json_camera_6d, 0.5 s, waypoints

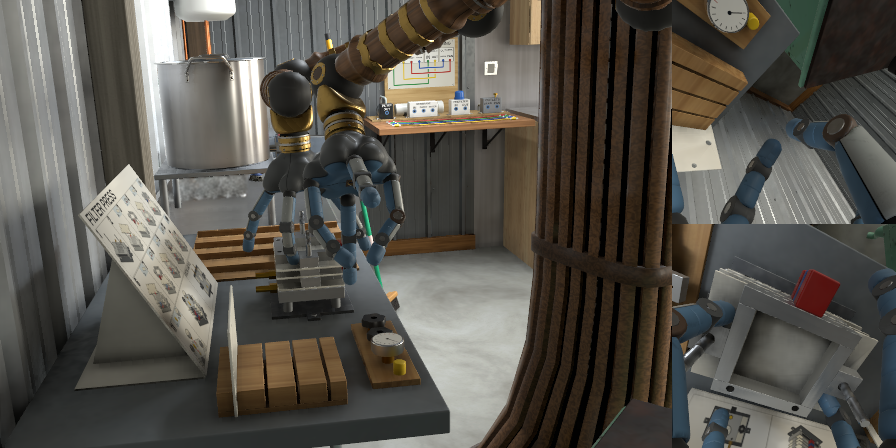R -59 38 1343, 9 97 24, -25 25 -93, 130, tips 0 -78 179, 116 0 177, 0 71 179, -116 0 177. L 34 41 961, 11 91 -39, 99 -7 11, 14, tips 0 16 179, 146 0 158, 0 -17 179, -144 0 160. Base. Camera 484, -4 -97 -25
{"right": {"position": [-0.059, 0.038, 1.343], "rotation": [0.963, -0.023, -0.267, -0.253, 0.253, -0.934], "gripper": 0.130, "thumb": [0.000, -0.078, 0.179], "index": [0.116, 0.000, 0.177], "middle": [0.000, 0.071, 0.179], "ring": [-0.116, 0.000, 0.177]}, "left": {"position": [0.034, 0.041, 0.961], "rotation": [-0.068, 0.400, 0.914, 0.992, -0.075, 0.106], "gripper": 0.014, "thumb": [0.000, 0.016, 0.179], "index": [0.146, 0.000, 0.158], "middle": [0.000, -0.017, 0.179], "ring": [-0.144, 0.000, 0.160]}, "base": [0.000, 0.000, 0.000]}

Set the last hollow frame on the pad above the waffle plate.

{"right": {"position": [-0.058, 0.038, 1.344], "rotation": [0.963, -0.023, -0.268, -0.254, 0.254, -0.933], "gripper": 0.158, "thumb": [0.000, -0.092, 0.179], "index": [0.144, 0.000, 0.159], "middle": [0.000, 0.085, 0.179], "ring": [-0.144, 0.000, 0.160]}, "left": {"position": [0.034, 0.041, 0.961], "rotation": [-0.068, 0.400, 0.914, 0.992, -0.075, 0.106], "gripper": 0.014, "thumb": [0.000, 0.016, 0.178], "index": [0.146, 0.000, 0.158], "middle": [0.000, -0.017, 0.179], "ring": [-0.147, 0.000, 0.157]}, "base": [0.000, 0.000, 0.000]}
